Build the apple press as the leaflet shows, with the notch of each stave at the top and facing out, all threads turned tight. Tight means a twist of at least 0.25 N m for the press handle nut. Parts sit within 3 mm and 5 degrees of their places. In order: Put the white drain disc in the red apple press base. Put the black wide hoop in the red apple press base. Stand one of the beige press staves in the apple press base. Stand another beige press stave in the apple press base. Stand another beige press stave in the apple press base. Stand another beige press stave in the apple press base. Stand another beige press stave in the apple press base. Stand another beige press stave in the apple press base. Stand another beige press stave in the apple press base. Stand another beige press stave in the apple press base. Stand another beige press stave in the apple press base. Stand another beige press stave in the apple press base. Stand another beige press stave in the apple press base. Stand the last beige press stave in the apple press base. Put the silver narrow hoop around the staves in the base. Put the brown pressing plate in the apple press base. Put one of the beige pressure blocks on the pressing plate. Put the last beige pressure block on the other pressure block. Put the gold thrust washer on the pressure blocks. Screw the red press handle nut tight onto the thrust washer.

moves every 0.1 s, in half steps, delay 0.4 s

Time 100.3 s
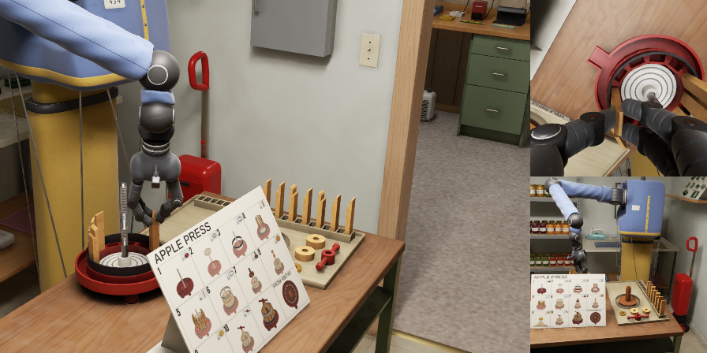C521 R443679653494598520401495490003t500487676i515512678m485512678e351544648

R501504498
R499500497498502499500e494518498
R498498506492500499500e494522498
R499500516487500500500e492522497
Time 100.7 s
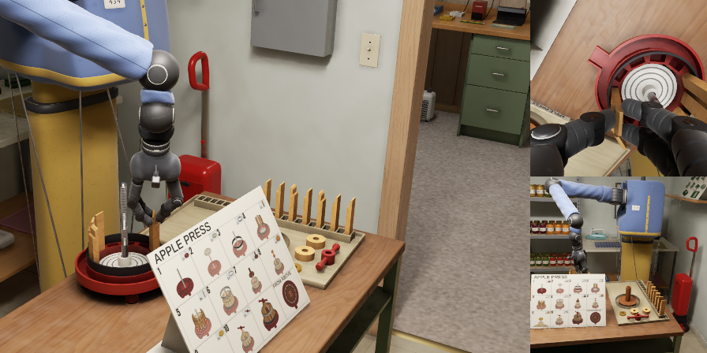C521 R443679653494598519401496490003t500487676i515512678m485512678e351544648

R498498525482500498500
R495500526482500496500
R496498518489500496500
hold
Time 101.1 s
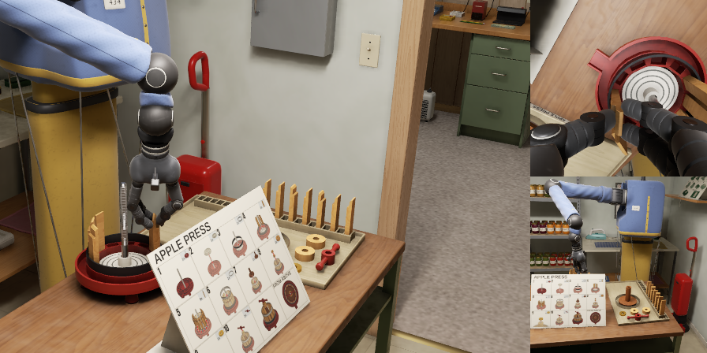C521 R443680653495598518400496491003t500487676i515512678m485512677e349547648

hold
R501498503
hold
hold
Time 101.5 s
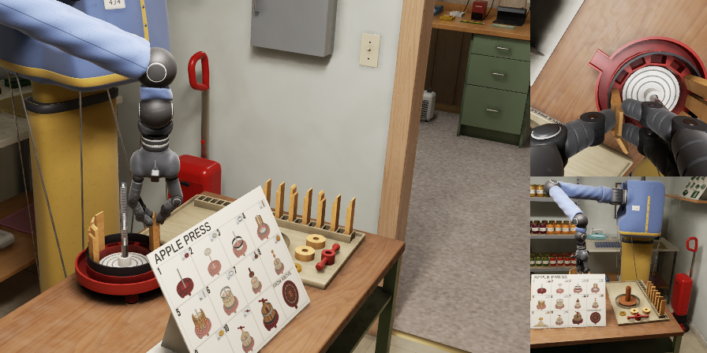C521 R442681656497600507400497492003t500487676i515512678m485512677e347548648

R496504511494500500500
R497512516488500498500
R497516516
R501514509496500499500
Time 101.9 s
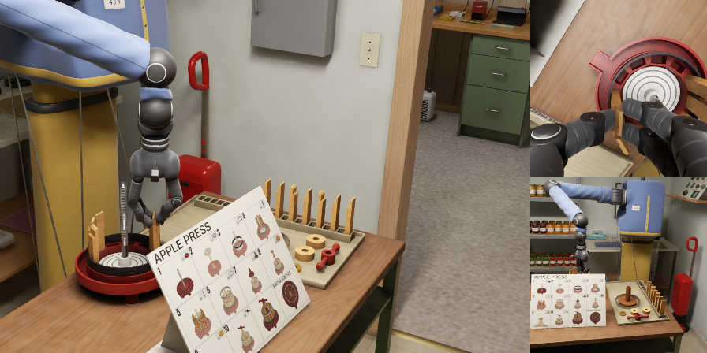C521 R442681656497600507400498492003t500487676i515512678m485512677e347548648

R501512504497500501500
R501508503
R501504503
hold
